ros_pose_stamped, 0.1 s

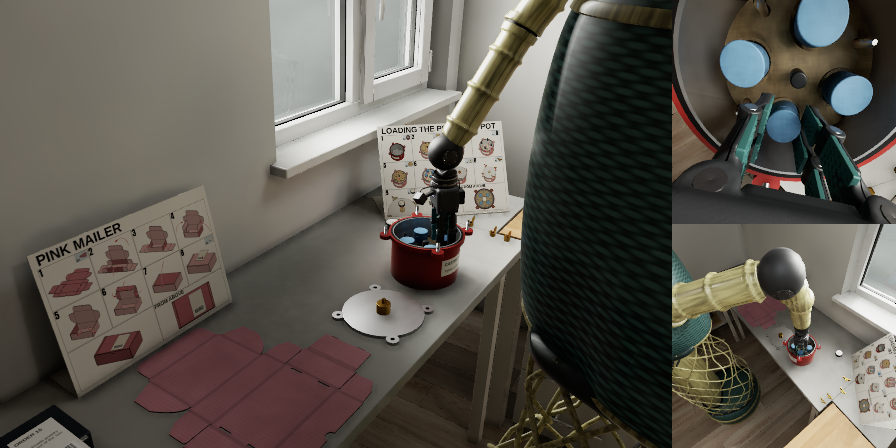R 657 -221 109, -3 -5 -100, 90 -44 0, 34. Base. Camera -343 756 810, 76 -49 -44, -54 -84 0
pose: {position: {x: 0.6574, y: -0.2211, z: 0.1090}, orientation: {x: 0.850, y: 0.527, z: -0.024, w: 0.015}}
gripper: {position: 0.0338}
base: {forward: 0.0000, left: 0.0000, turn_left: 0.000}

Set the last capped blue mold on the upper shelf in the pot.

pose: {position: {x: 0.6575, y: -0.2212, z: 0.1087}, orientation: {x: 0.850, y: 0.527, z: -0.025, w: 0.015}}
gripper: {position: 0.0440}
